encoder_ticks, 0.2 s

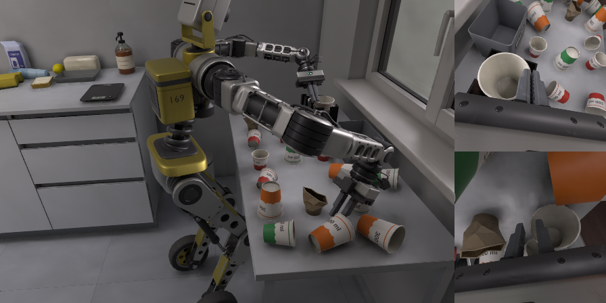R joints 88 84 -114 95 -88 93 9, 248 -489 787, -50 -2 -87, 3 -100 0, 20. L joints 83 25 -90 68 -46 63 -75, 511 -8 911, -18 -76 -62, -97 23 0, 4. Torso joints 353. Base. Camera -296 -1024 1431, 33 79 -51, 92 -40 -4
3048,3009,746,3132,1045,3110,2148,20,2987,2337,1024,2824,1528,2770,1199,4,353,0,0,2048

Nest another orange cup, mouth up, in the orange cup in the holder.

3042,3010,743,3134,1043,3101,2149,20,2974,2334,1023,2818,1523,2764,1188,0,353,0,0,2048
